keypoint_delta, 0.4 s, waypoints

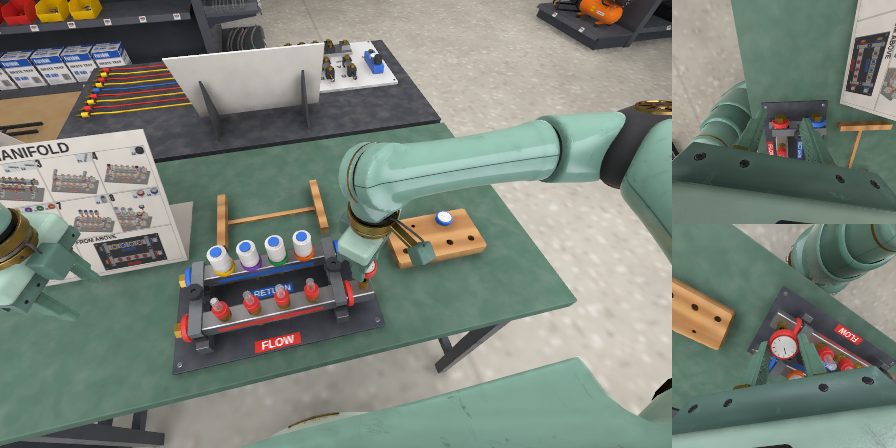R 51 459 265, 1 100 1, -54 1 -84, 38. L -370 408 186, -1 100 0, 5 0 100, 47. Base. Camera 630, 0 79 61, 100 0 0

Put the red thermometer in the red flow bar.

R500505501480500468520499531 L500500500 B500500500
